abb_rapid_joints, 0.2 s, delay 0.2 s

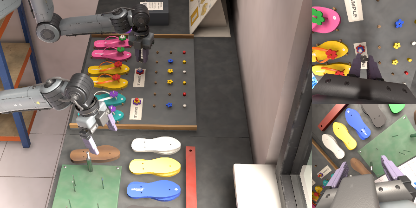R joints 18 -6 -16 97 0 -101 17, 545 -89 1005, 23 8 -97, 1 -100 -8, 94. L joints -3 0 28 105 9 -103 -117, 360 442 893, 0 0 -100, 99 17 0, 20. Torso joints 548. Base. Camera 1195 -847 2080, -37 62 -69, 87 50 -1
T_ROB_R: MoveAbsJ [17.8,-5.6,-16.3,96.9,0.4,-101.3,16.9], vmax, fine, tool0;
T_ROB_R: g_MoveTo 94.0;
T_ROB_L: MoveAbsJ [-3.1,0.5,28.2,105.5,8.9,-103.1,-117.1], vmax, fine, tool0;
T_ROB_L: g_MoveTo 20.4;
Set_torso [548.1];
Set_base [0.0,0.0,0.0];

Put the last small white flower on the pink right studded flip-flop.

T_ROB_R: MoveAbsJ [17.8,-5.6,-16.3,96.9,0.4,-101.2,16.9], vmax, fine, tool0;
T_ROB_L: MoveAbsJ [-8.8,-4.9,39.3,112.7,7.6,-103.0,-127.2], vmax, fine, tool0;
T_ROB_L: g_MoveTo 15.6;
Set_base [-0.1,0.0,0.0];
